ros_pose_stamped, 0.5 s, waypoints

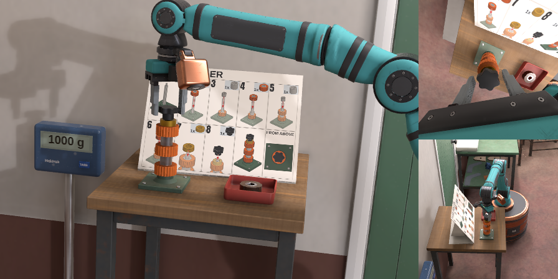R 905 183 193, 0 0 -100, -52 -85 0, 60. Base. Camera -6 1515 528, 49 -83 -24, -85 -52 6
pose: {position: {x: 0.9052, y: 0.1834, z: 0.1929}, orientation: {x: 0.962, y: -0.272, z: 0.002, w: 0.000}}
gripper: {position: 0.0598}
base: {forward: 0.0000, left: 0.0000, turn_left: 0.000}

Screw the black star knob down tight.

pose: {position: {x: 0.9054, y: 0.1835, z: 0.1927}, orientation: {x: 0.962, y: -0.272, z: 0.001, w: 0.001}}
gripper: {position: 0.0319}
base: {forward: 0.0000, left: -0.0001, turn_left: 0.000}
